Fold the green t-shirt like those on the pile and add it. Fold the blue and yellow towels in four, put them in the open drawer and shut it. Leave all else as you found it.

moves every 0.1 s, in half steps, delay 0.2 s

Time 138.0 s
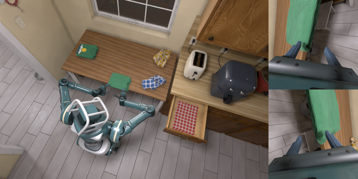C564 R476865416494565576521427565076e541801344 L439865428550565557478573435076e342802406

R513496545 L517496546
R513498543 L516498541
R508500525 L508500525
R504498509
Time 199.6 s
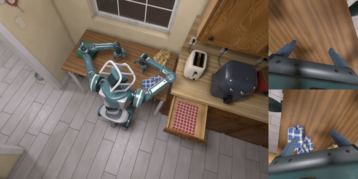C564 R529818459496599512473488596107e587763404 L476818488511599503411512456108e394767476

B498482497
B498485497
B499488497
B499490498
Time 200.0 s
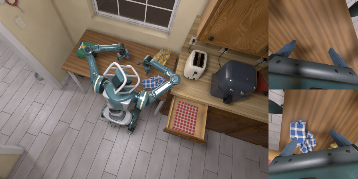C564 R536818456496599512474488596107e594763399 L483818485511599503411512457108e402767473

B499492498
B499495499
hold
hold
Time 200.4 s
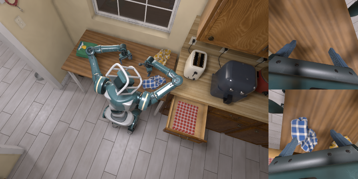C564 R540818454496599512475488596107e597763397 L487818484511599503410512457108e405767472

hold
hold
R516508510498494499494 L509506505501508490496
R529514522498488499488 L518512509503518482491
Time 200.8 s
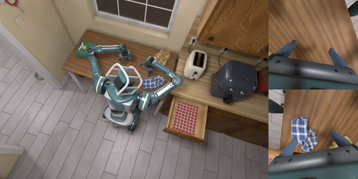C564 R539818454496599512475488596107e597763397 L487818484512599503410512457108e405767472

R536518528497486497500 L524514511502522478500
R536518528497488497491 L525514509502522476495
R534518528497488497500 L522512510502522476500
R534518528497486497495 L522512510502522478496
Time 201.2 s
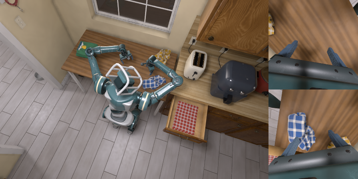C564 R546822459497600509466490593090e598767398 L492821486527596501408526471094e402773473

R535518526499486498500 L522514510502520478500
R535518526498486499494 L523514508502520476495
R535516526496486499500 L523512508504522476500
R534516528497486497494 L520510510504522478495
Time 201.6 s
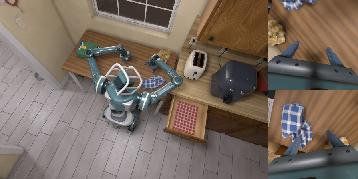C564 R554826465497600507456493590079e599771400 L496824488543590497411542486085e399780474

R534516528497488497500 L521512508502520478500
R534516528499488498494 L521512508502520478496
R534516528499486498500e495506511 L521512508502522478500
R535518526497486497494e493504512 L521512508502522478495
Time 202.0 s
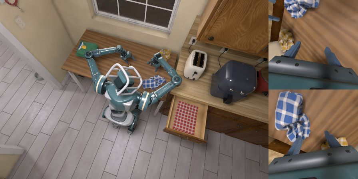C564 R561829471498600504447496585067e598774403 L501826489557582491418557500076e397787474

R535518526497488497500 L521510508502520476500
R534518528497488497494 L521510508502520478495
R534516528499486498500 L521510508502522478500
R533516525498486499500 L519510505502520478500
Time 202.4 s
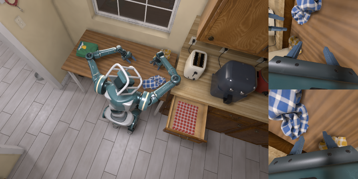C564 R568833477499600501439499579055e597775406 L505829491568571482430570513066e397794475

R521510516498492499500 L512508503502512486500
L504502501
hold
hold
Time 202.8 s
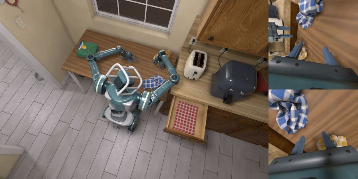C564 R573835480500600500434500575055e595777409 L508830492573564476439577520066e399799475

hold
hold
hold
R499498502
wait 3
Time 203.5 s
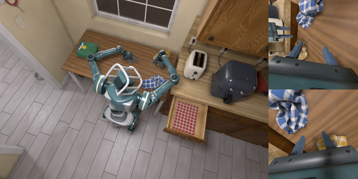C564 R573835480500600500434500575055e595777409 L508830492573564476439577520066e399799475

R505492497502496501503 L503508480509510505497
R509484496503494503500 L508518463519518507500e511486505
R512480495505492505500 L512520456523522508496
R511482497505492505500 L510520455520520510492
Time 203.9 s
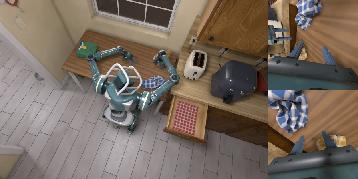C564 R574833480498600502432498573058e596777407 L509832487568569476439572532059e399798476

R509482496505492505500 L508520455520520510500
R509482496505492503504 L509520457520522510497
R512482495505492503500 L509520457522522510500
R511482497505492505500 L509520457520520510496
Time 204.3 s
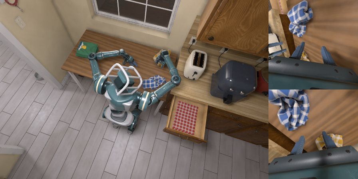C564 R576829479495600505428493569062e598776404 L511837477559577477441561553052e403796477

R511480497505494505500 L509518457521520508500
R511480497503494503504 L509518457521522508496
R512480495503492503500 L509518457521522508500
R510482494505492505500 L511520457520520510500e537480508
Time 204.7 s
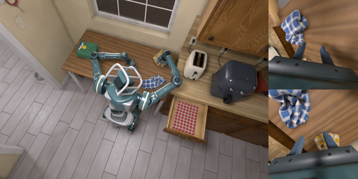C564 R579825478491599508425488565066e600776401 L513840469552583480447550568044e408793479

R508482492505490505500 L513522458522522510500
R507482489505488503500 L517522459523524508495
R505482489505486503500 L517526459521524508500
R505482489507486504500 L517526459521524508497
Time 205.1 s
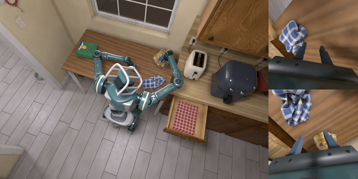C564 R580821477487599511421483559066e602776398 L516845460544589486457534583039e417790480

R507482489507488504500 L519524461521524508500
R507482489505488503500 L519524461521522508497
R506482487505486503500 L519526460521522508500
R506482487505486503500 L519526460521524508497
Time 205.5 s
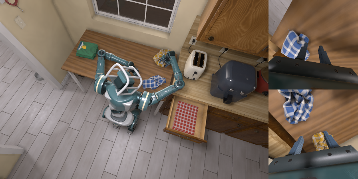C564 R582816474483597514415478549066e604776394 L520851450536593495473516595033e429788481

R506482487505486503500 L519524460521524508500
R505482489505488503500 L518522463521522508500
R503488495 L512514478513514506500
R502496499502498501500
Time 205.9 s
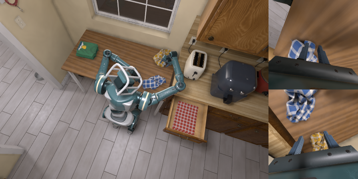C564 R583813472479596516412474540066e606776390 L523856442532595502487502599030e443786479

hold
hold
L504508499
L509516498
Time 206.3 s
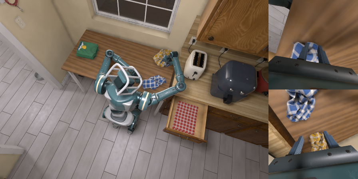C564 R583812472479596517412474539066e606777390 L524856442531595504489500599030e445786479

L511520499
L511520499
L511520499
L512520501
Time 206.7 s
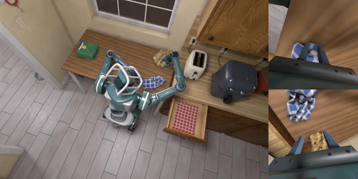C564 R583813472479596517412474539066e606777390 L526860441531595503489500599030e447789479

L516516500
L523510500
L525508500
L523506500498498499500
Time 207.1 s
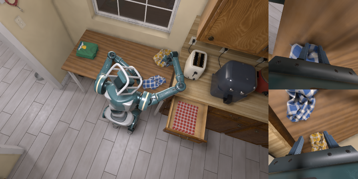C564 R583813472479596517412474539066e606777390 L530864441530595503489500599030e451791478

L515504500
hold
hold
hold
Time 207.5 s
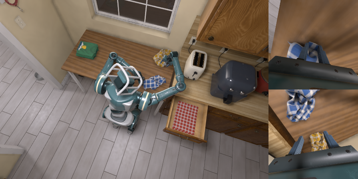C564 R583813472479596517412474539066e606777390 L533865441531595503489501599030e453792477

L500502500
L500504500
L502504501
L502506501
L502506501
L502506501
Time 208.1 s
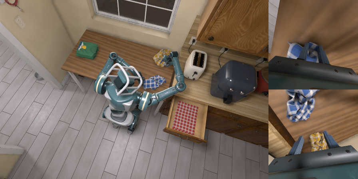C564 R583813472479596517412474539066e606777390 L533865441531595503489501599030e453793477

L502506501
hold
L500506500
L502506501
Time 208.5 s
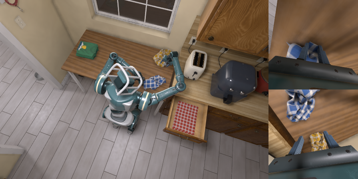C564 R583812472479596517412474539066e606777390 L533867441531595503489501599030e454793477

L502508501
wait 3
L500506500502500501496
R500500500
hold
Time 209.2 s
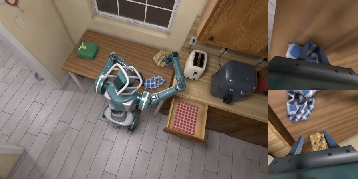C564 R583813472479596517412474539066e606777390 L534867441531595503489500599026e454794477

L500508500500500500500
L500506500500500500496
hold
hold
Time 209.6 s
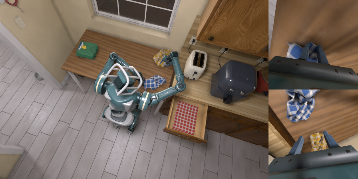C564 R583812471479596517412474539066e606777390 L534867441531595503489501599022e454794477

hold
L499508502500500500496
hold
L497506503
L497506503501500502500
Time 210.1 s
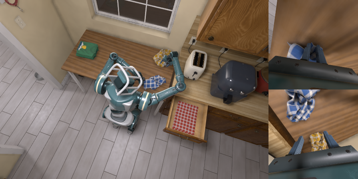C564 R583812471479596517412474539066e606777390 L534867441532595503489501599018e454794477

L499508502501500502496
hold
hold
hold
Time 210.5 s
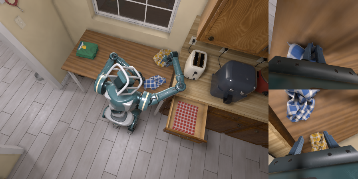C564 R583812471479596517412474539066e606777390 L534867441531595503489501599014e454794477

L498506501500500500496
hold
L499508502
hold
L499506502501500502495
L499506502501500502495
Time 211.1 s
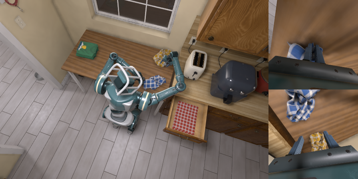C564 R583812471479596517412474539066e606777390 L534867441531595503489501599011e454794477

hold
L497508503500498500495
hold
L498508501
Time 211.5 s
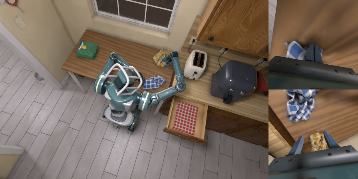C564 R583812471479596517412474539066e606777390 L534866441531595503489500599000e454794477

hold
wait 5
L495490503
L490480506
L490474506
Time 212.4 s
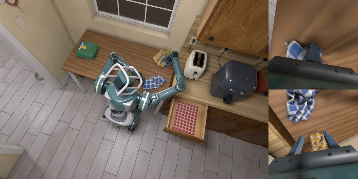C564 R583813472479596517412474539066e606777390 L533866441531595503489500599000e453793477

L491470504
L491470504
L493476504
L497488503
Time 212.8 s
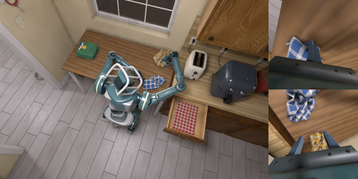C564 R583812472479596517412474539066e606777390 L531859443531595503488500599000e451789478

hold
L500500500
L501496498499500502510
L500486492499502504509
L501476488500504508515
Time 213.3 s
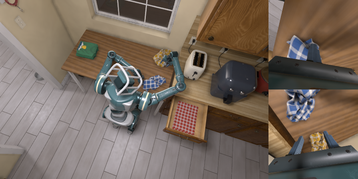C564 R583812472479596517412474539066e606777390 L531858443530595503488500599000e450788478

L500470485499504510500
L500470484499504510513
L500472484500504508500
L502476484500504508507
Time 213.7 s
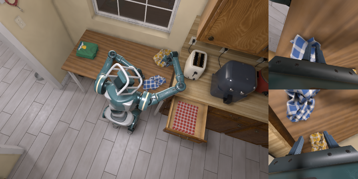C564 R583812472479596517412474539066e606777390 L531853440525597502491500600019e453784476

L505488483499504510500
L510500480499504510509
L511506476500504508500
L511506476500504508508
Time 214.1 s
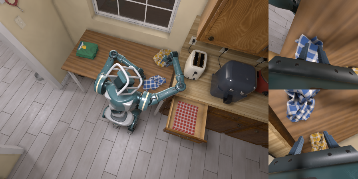C564 R583812472479596517412474539066e606777390 L531849436518598501494500600034e458782474

L510506478497504510500
L509510482498504508500
L507520489
L501530496
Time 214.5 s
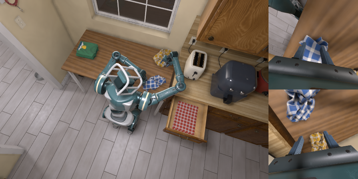C564 R583812472479596517412474539066e606777390 L534850431511599500497500600046e465783471

L500534500500500500500
L499534502
L499532502
L500534500
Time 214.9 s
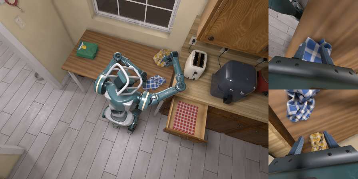C564 R583812472479596517412474539066e606777390 L534857431511599500498500600046e466787471

L500534500
L500530500
L500516500
hold
